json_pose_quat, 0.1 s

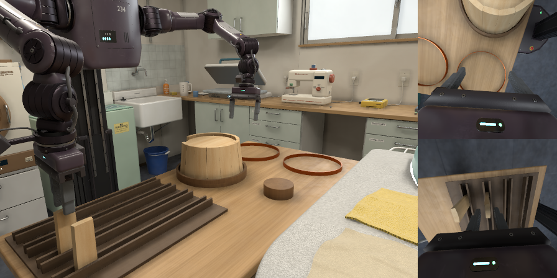R 483 -439 136, -11 1 -99, -99 11 11, 30. L 450 356 172, 0 -21 -98, -100 -4 0, 100. Base. Camera 1026 -700 401, -56 79 -26, 82 57 -3
{"right": {"position": [0.483, -0.439, 0.136], "rotation": [0.036, 0.664, -0.745, -0.041], "gripper": 0.030}, "left": {"position": [0.450, 0.356, 0.172], "rotation": [0.075, 0.717, -0.689, 0.075], "gripper": 0.100}, "base": [0.000, 0.000, 0.000]}

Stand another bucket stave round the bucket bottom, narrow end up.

{"right": {"position": [0.481, -0.439, 0.130], "rotation": [0.036, 0.664, -0.746, -0.040]}, "left": {"position": [0.450, 0.356, 0.171]}}
